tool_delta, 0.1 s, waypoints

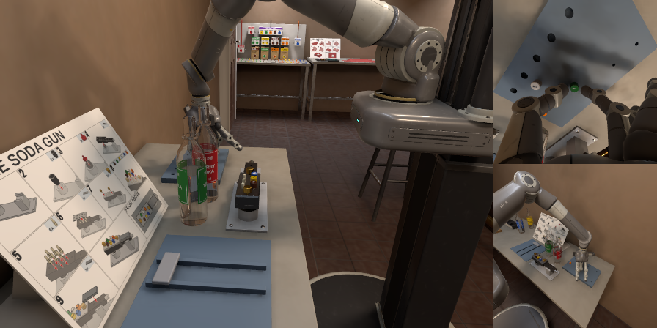R -129 402 1028, 5 100 3, 80 -6 60, 22, tips 0 -24 176, 30 125 157, 0 21 178, -30 120 161. Base. Camera 451, 1 39 92, 100 -2 0

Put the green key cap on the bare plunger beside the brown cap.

R500500502500500500493t500504500i500500500m500496500r500505495 B500500500
